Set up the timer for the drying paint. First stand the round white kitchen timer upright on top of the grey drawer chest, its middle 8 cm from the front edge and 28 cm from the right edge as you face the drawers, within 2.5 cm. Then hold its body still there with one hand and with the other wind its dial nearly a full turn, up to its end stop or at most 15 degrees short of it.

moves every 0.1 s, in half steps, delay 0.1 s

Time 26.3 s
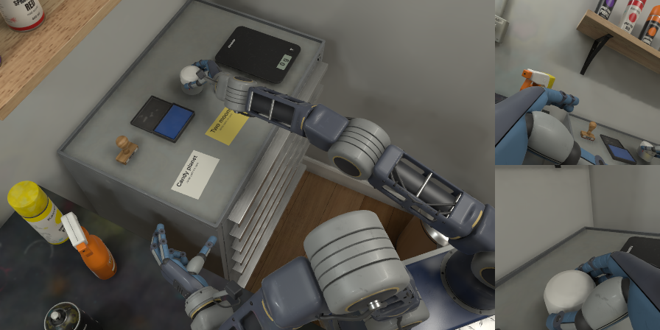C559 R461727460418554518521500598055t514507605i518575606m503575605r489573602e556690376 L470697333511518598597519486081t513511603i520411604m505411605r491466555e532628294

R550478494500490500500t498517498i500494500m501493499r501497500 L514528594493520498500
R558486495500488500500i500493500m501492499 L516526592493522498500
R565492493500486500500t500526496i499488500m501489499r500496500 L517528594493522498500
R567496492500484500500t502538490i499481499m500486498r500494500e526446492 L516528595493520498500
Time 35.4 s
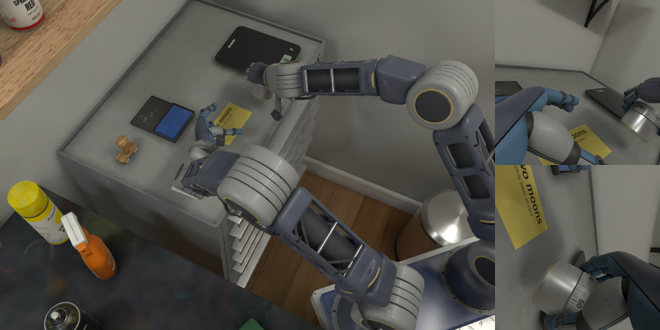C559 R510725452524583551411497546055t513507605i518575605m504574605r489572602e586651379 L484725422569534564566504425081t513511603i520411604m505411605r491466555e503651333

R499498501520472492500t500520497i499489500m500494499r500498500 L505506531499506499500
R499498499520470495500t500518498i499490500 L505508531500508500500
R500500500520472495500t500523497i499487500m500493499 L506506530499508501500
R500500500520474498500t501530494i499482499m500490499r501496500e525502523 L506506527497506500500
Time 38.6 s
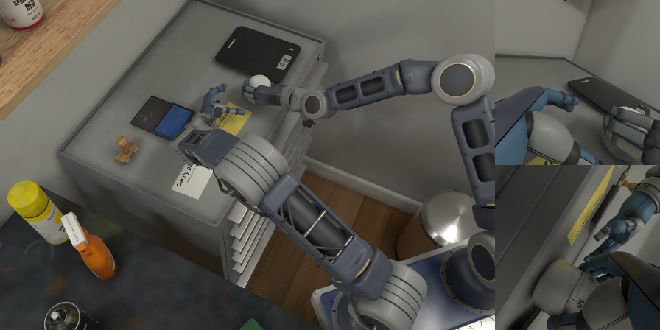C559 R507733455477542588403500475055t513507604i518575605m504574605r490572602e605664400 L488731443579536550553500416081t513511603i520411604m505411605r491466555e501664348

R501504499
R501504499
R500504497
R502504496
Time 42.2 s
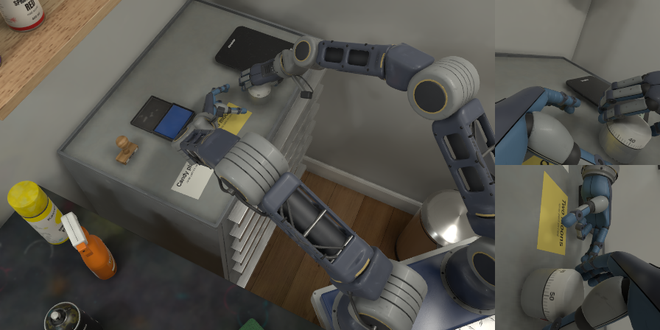C559 R507730455491591541401498484075t512496605i518583605m503583605r489583602e590659389 L489732444579536550553500416079t513506604i520415606m505414605r492466556e501665349

R500490503466502493500 L539516524
R501490501468504495500 L540514525
R501490501468504495500 L538512522
R501492501470502495500 L535508519
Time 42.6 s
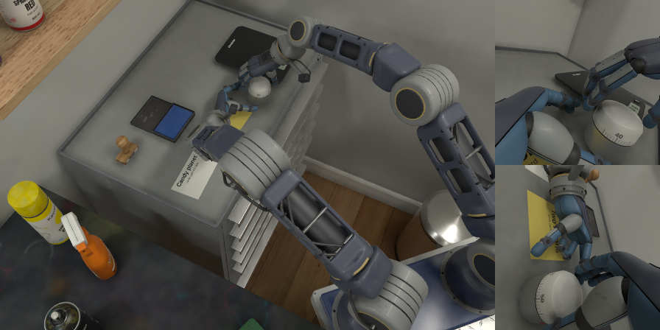C559 R506728455497599517401499487075t512496605i518583605m503583605r489583602e585668393 L497736450579536550553500415079t513506604i520415606m505414605r492466556e502666352

R501496501480502497500 L532502517
R501496499490502498500 L526500514
L518498510
R501498499 L511498506
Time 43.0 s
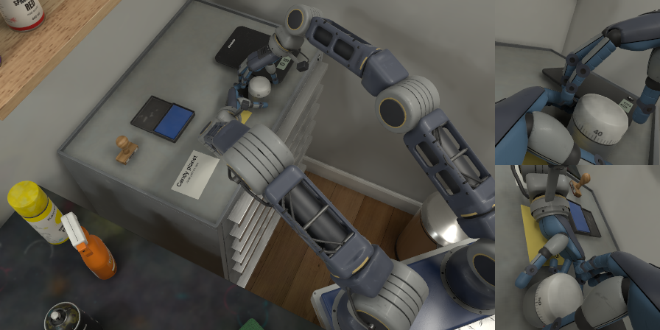C559 R506727455500600501401500489075t512496605i518583605m503583605r489583602e582680397 L504738454579536550553500415079t513506604i520415606m505414605r492466556e504667355

R503496500500500500500
hold
L501498499
hold
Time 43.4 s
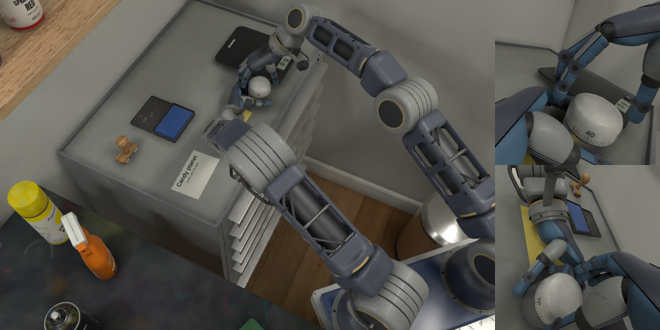C559 R507727456500600500401500489075t512496605i518583605m503583605r489583602e581681397 L505738455579536550553500415079t513506604i520415606m505414605r492466556e505667356

Ri500498500r500499500 Lt500489500i500508500m500509500
R500500497t500507501i500494501m500498500 Lt500487500i500511500m500511500
R500502497t500501500i500498500m500499500 Lt500488500i500510499m500511500
R501506499t500509501i500495501m500497500 Lt500496500i500509500m500510500
R501506499t500497499i500502500m500499500 Lt500488500i500503500m500504499r500500499
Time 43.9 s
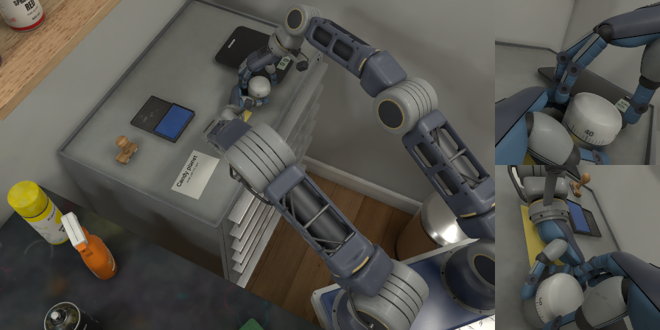C559 R506728455500600500401500489069t512499605i518579606m503582605r489583602e581681397 L505738455579536550553500415058t513496604i520425605m505425606r492466556e505667356

R501506499 Lt502469496i499511501m500511498r500500497
R501506499t500495499m500501500 L501498499t504453487i499518499m500518496
R501506499 Li499521499m499520496
Lt503456485i499525496m499524494r500500498
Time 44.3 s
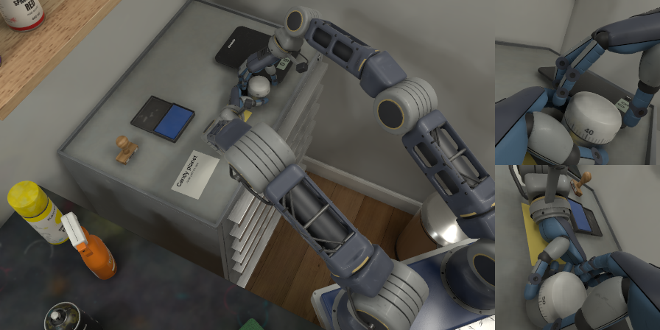C559 R506729456500600500401500489071t512497605i518581606m504581605r489583602e581682397 L505738455579536550553500415055t513492605i520425606m506425605r492466553e505667356

Lr500500498
Lt503458487i498524497m499523495r500500498
Rm500502501 Lt502461489i498520498m499520496r500500498
Lt501468493i499516499m500517497r500500498
Rt500509500i500492500m500490501r500491500 Lt501477496i500511500m500512498r500500498
Rt500511500i500489500m500488500r500489500 Lt500485498i500507500m500508499r500499498
Rt500510500i500490500r500489500 Lt500487499i500506500m500507499r500499498
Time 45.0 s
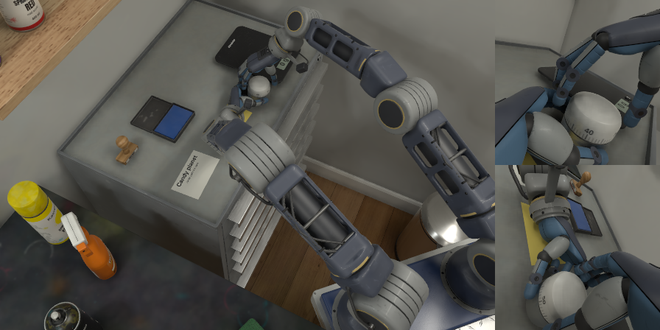C559 R506729456499600500401499489068t512499605i518579606m504579606r489581602e582682397 L505738455579535550553500415055t513493605i520425605m506425605r492466549e505667356

Rt500498499i500502499m500500499r500495500 Lt500484499i500508500m500509499
R503498497t501513500i500496500m500497499 Lt501475497i499513500m500513499r500499499
Rt502531496i500485499m500492498r500499500 Lt502463492i499518499m499518497
Rt504546489i499475497m500486498 Lt504456486i498523498m499523495
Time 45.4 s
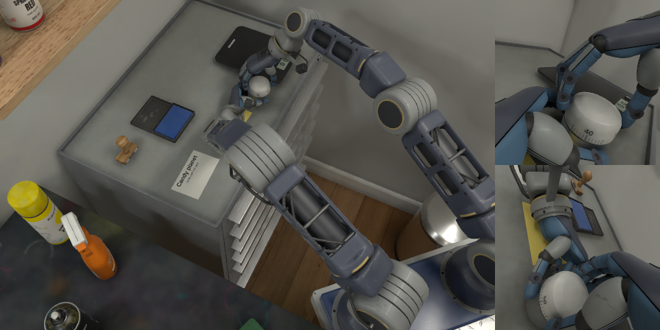C559 R506730456500600500401500489058t512503604i518574605m504574605r489571602e581682397 L505738455579536550553500415056t513494605i520425605m506425605r492465547e505667356

Ri499475497 Lt504455486
R500498497500506500500t504544486i499472495m500482496r500496500 Lt504454485i498525497m500525494
R499498499500520500500 Lt504457486i499524497m500523494
R497498500500538500500 Lt503461489i499521498m500521496
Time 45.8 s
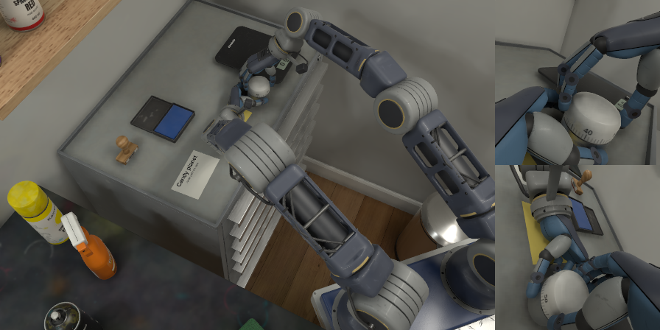C559 R506730456500600500400500490054t511507605i518574605m503574605r489569602e582681397 L505738455579536550553500415055t513492605i519425605m505425605r492464547e505667356

R499498499500562500500t505540489i499475496m501483497r500494499 Lt502468493i499517499m499518497
R500498500500582500500t505534493i499480498m500487499r500495499e482422437 Lt502475496i499513500m499514498
R501498499500592500500t505526496i499486499m500490499r500498500 Lt501480497i500511500m499512498
R501500499500594500500t504519499i499490500m500493500r500501500 L501498499t501482498i500510500m500511499
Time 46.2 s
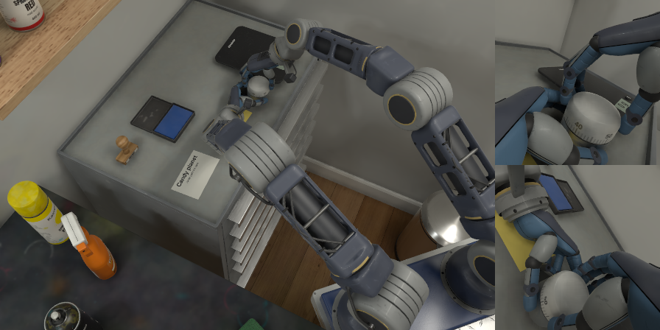C559 R506730456500600500406501533055t511505605i518572605m504573605r489566602e581666388 L505738455579536550553500415055t513493605i520425605m505425605r492464547e505667356

R501500499500596500500t504514499i499493500m500494499 Li500511500m500512499
R501500499501596499500t504512500i499494500 Lt502473495i499515499m500516497
R501498499501596499500t504521498i499489499m500492499r501498500 Lt503464491i498520498m499520496
R501498499501596499500t505535494i499481498m500488499r501496499 L501498499t504459489i498523498m499523495
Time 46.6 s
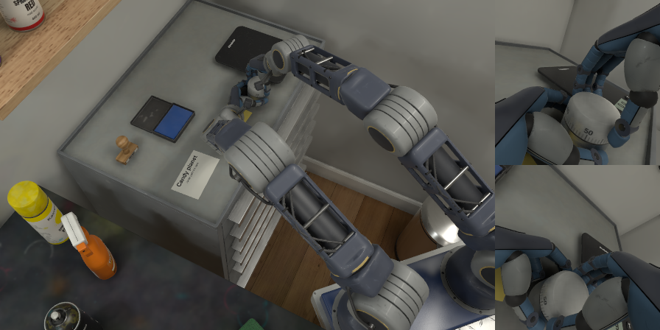C559 R506730456500600499451501587056t512504604i518573605m504573605r489567602e566663370 L505738455579536549553500415056t512493604i520425606m505425605r492464547e505667356

R501498499501592499500t506546487i499475496m500485497r501495499 Lt504458488
R499496499501584499500r500498500 L501498499t504460489i499521498m500521495
R499496499501568499500m500485497r500495500 Lt503463490i499520498m500520496
R501498499500548500500t507544488i498476496 Lt502466492i499519498m500519496
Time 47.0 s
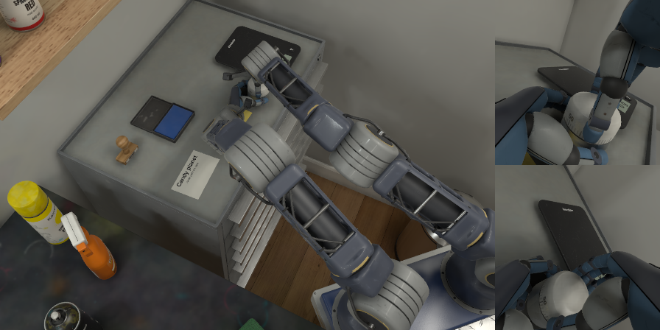C559 R506730456500600500516500599055t511505604i519572605m504572605r490565602e554680365 L505738455579536550553500415055t513493605i520425606m505425605r492464547e505667356

R503498497500526500500t507541490i498478497m500486498r500496499 Lt502470494i499516499m499517497
R503498497500510500500t506534493i498482498m500488498r500499500 Lt502472495i499515499m499515497
Rt505527496i499486499m500490499r501500500 Lt502474496i499514500m499514498
Rt505521498i499489499m501492499 L501498499t502476496
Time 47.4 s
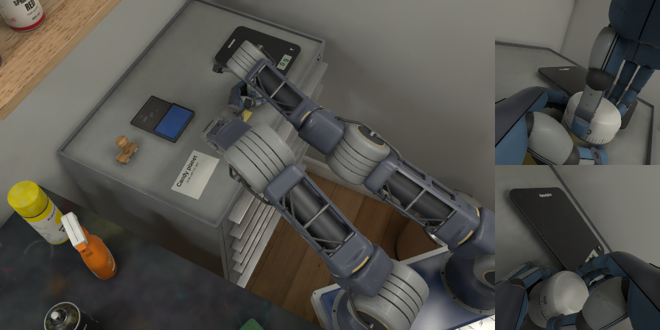C559 R506730456500600500539500592055t512505605i517572605m503572605r489565602e554688372 L505738455579536550553500415055t513493604i520425605m505425605r492464547e505667356

R501498499t504517499i499491500m501493500 Li499513500
Rt501507500i500496500m500497500r500499500 Lt502472495i499516499m500516497
Rt499500500i500501500m499500500r499500500 Lt502467493i499519498m500518496
Rt500498500i500503500m500503500r499503500 Lt502466492m500519496
